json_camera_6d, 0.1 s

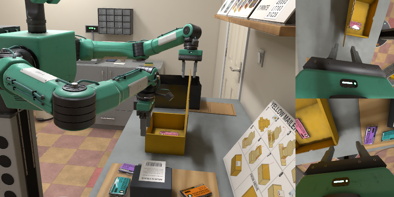R -8 115 1031, -1 94 33, -21 32 -93, 73. L 198 -112 1285, -7 100 1, -99 -7 13, 41. Base. Camera 565, 2 -95 -32
{"right": {"position": [-0.008, 0.115, 1.031], "rotation": [0.979, 0.081, -0.190, -0.206, 0.318, -0.926], "gripper": 0.073}, "left": {"position": [0.198, -0.112, 1.285], "rotation": [-0.126, 0.005, -0.992, -0.989, -0.073, 0.125], "gripper": 0.041}, "base": [0.000, 0.000, 0.000]}

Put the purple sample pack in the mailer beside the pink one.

{"right": {"position": [-0.028, 0.132, 0.983], "rotation": [0.974, 0.090, -0.210, -0.227, 0.314, -0.922], "gripper": 0.074}, "left": {"position": [0.198, -0.112, 1.285], "rotation": [-0.126, 0.006, -0.992, -0.989, -0.073, 0.125], "gripper": 0.041}, "base": [0.000, 0.000, 0.000]}
